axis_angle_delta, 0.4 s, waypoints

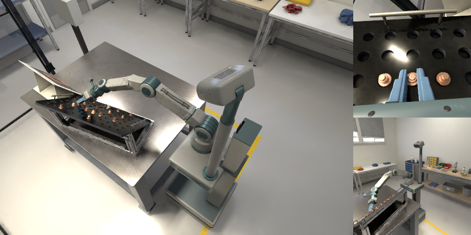R 864 264 197, 59 64 -49, 23 -71 -66, 15. Base. Camera -199 626 1284, 35 -47 -81, -81 -59 -1

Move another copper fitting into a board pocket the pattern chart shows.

position: 0.1 0.1 -0.1; rotation: -0.27 0.74 0.62 3.5; gripper: 0.0
base: 0.0 0.0 0.0
